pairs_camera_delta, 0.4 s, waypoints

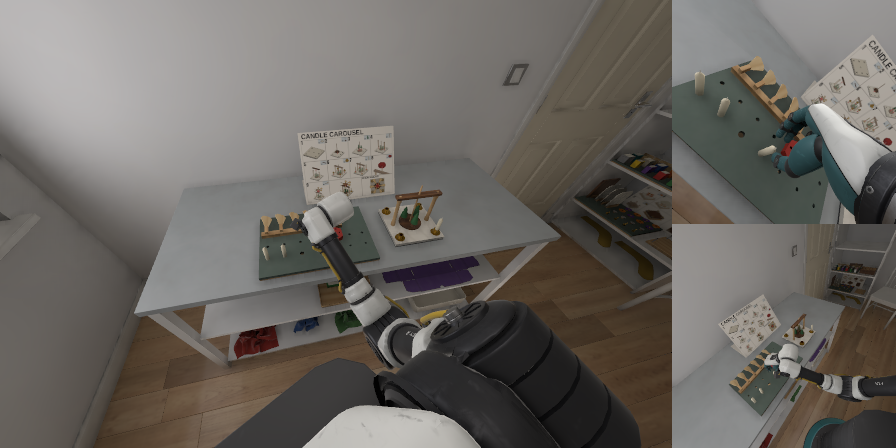R -62 36 767, -1 69 72, -45 -65 62, 24, tips 16 27 124, 24 67 125, 6 67 125, -10 40 66, -21 39 60. Base. Head -36 45. Camera 683, 2 -69 -72

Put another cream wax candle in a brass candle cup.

position x=+0 y=+28 z=+31 rotation rx=+0.0 ry=+0.1 rz=+0.1 grip=+1 thumb thumb_x=+0 thumb_y=+0 thumb_z=+0 index index_x=+0 index_y=+0 index_z=+0 middle middle_x=+0 middle_y=+0 middle_z=+0 ring ring_x=+0 ring_y=+0 ring_z=-1 little little_x=+0 little_y=+0 little_z=+0 | base forward=+0 left=+0 turn_left=+0.0
